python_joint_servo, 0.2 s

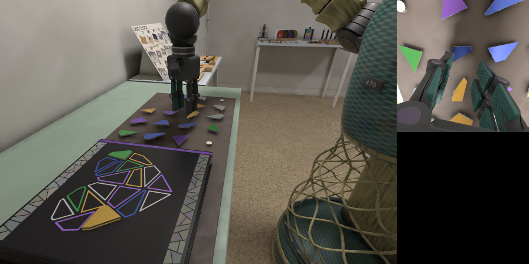R joints 131 30 40 111 -62 -56 7, 692 -131 857, 0 1 -100, 76 -65 0, 37. Torso joints 511. Camera 743 477 1110, -13 -86 -50, -99 15 0
arm.servo_j([2.281, 0.516, 0.696, 1.936, -1.074, -0.975, 0.126])
arm.gripper.move(0.037)
torso.move(0.511)

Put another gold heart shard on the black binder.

arm.servo_j([2.307, 0.586, 0.661, 1.996, -1.120, -0.981, 0.058])
torso.move(0.510)
